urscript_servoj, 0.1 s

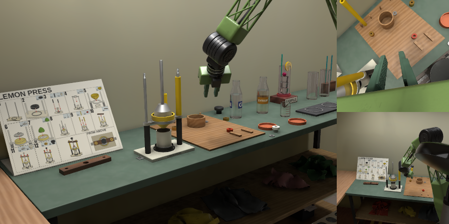R joints -6 17 127 -60 41 122, 669 -77 194, 23 -55 -80, -92 -39 0, 28. Torso joints 560. Base. Camera 395 1438 536, 27 -93 -25, -96 -27 -3
servoj([-0.1000, 0.3017, 2.2186, -1.0553, 0.7126, 2.1278])
rq_move(186)
set_torso([0.560])
set_base([0.000, 0.000, 0.0000])

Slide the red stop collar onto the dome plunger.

servoj([-0.0439, 0.3446, 2.2696, -1.1479, 0.6905, 2.2773])
rq_move(169)
set_base([0.000, 0.000, -0.0001])
